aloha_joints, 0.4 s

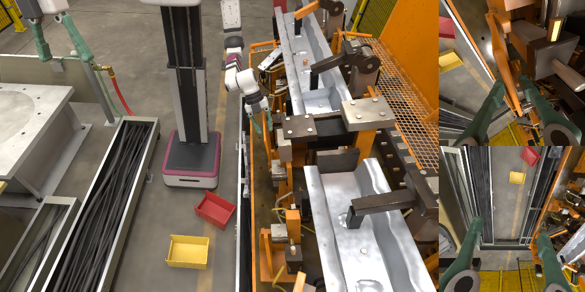R joints 90 21 31 -156 108 -163, 626 -125 1317, 20 9 -98, 14 98 12, 100. L joints 0 9 87 -17 -64 5, 415 398 905, 40 40 -82, -6 91 41, 26. Torso joints 938. Camera 1132 262 1620, -65 -4 -76, -7 100 1
[-0.001, 0.156, 1.525, -0.304, -1.117, 0.080, 0.26, 1.564, 0.362, 0.539, -2.720, 1.884, -2.845, 1.00, 0.938]

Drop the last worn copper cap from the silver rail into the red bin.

[-0.006, 0.142, 1.619, -0.307, -1.202, 0.050, 0.26, 1.561, 0.363, 0.545, -2.719, 1.887, -2.844, 1.00, 0.938]
